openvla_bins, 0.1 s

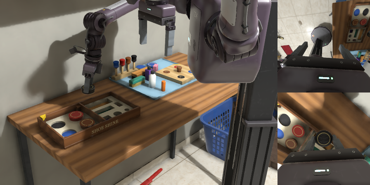R -216 -25 1465, -20 87 45, 10 -44 89, 58. L 47 -135 982, -1 90 45, -56 -37 74, 110. Base. Camera 734, 1 -90 -44

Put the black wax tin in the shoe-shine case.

119 135 113 128 128 128 112 128 128 128 128 128 128 255 128 128 128
